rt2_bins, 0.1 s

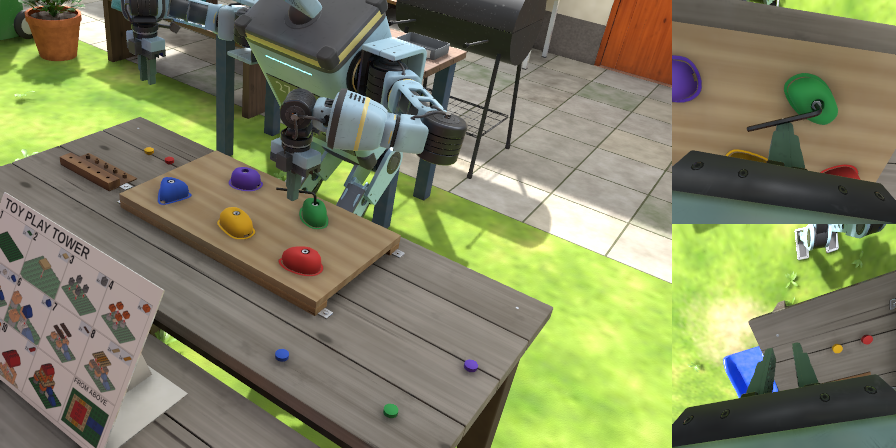R 382 -337 955, 0 0 -100, 0 100 0, 25. L 450 296 897, 0 0 -100, 1 100 0, 0. Base. Camera 1432 1191 1684, -66 -52 -54, -66 75 9

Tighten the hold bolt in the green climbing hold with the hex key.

0 128 128 128 128 128 128 197 108 132 128 128 128 137 254 128 128 128
